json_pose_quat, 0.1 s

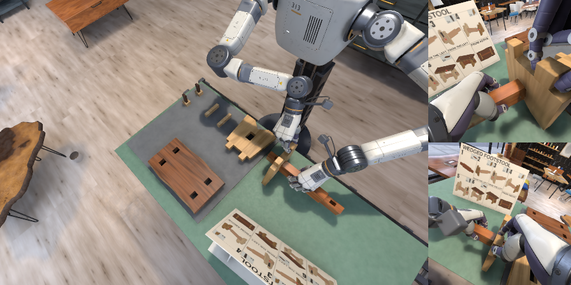R 428 223 184, -3 33 -94, 100 8 0, 11, tips 16 28 124, 15 64 124, 6 45 63, -10 43 56, -22 42 51. L 469 292 81, -4 -42 -91, -100 9 0, 24, tips 16 -26 124, 21 -65 126, 4 -64 125, -12 -63 121, -27 -61 109. Base. Camera 838 333 946, -26 -39 -88, -71 70 -10
{"right": {"position": [0.428, 0.223, 0.184], "rotation": [0.122, -0.669, -0.725, -0.113], "gripper": 0.011, "thumb": [0.016, 0.028, 0.124], "index": [0.015, 0.064, 0.124], "middle": [0.006, 0.045, 0.063], "ring": [-0.010, 0.043, 0.056], "little": [-0.022, 0.042, 0.051]}, "left": {"position": [0.469, 0.292, 0.081], "rotation": [0.158, 0.658, -0.722, 0.147], "gripper": 0.024, "thumb": [0.016, -0.026, 0.124], "index": [0.021, -0.065, 0.126], "middle": [0.004, -0.064, 0.125], "ring": [-0.012, -0.063, 0.121], "little": [-0.027, -0.061, 0.109]}, "base": [0.000, 0.000, 0.000]}

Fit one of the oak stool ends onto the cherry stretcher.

{"right": {"position": [0.429, 0.223, 0.183], "rotation": [0.124, -0.668, -0.725, -0.113], "gripper": 0.000, "thumb": [0.021, 0.069, 0.105], "index": [0.023, 0.027, 0.105], "ring": [-0.010, 0.043, 0.055]}, "left": {"position": [0.468, 0.290, 0.082], "rotation": [0.159, 0.657, -0.723, 0.146], "gripper": 0.009, "thumb": [0.018, -0.066, 0.105], "index": [0.020, -0.041, 0.116], "middle": [0.005, -0.054, 0.121], "ring": [-0.011, -0.057, 0.119], "little": [-0.027, -0.060, 0.108]}}
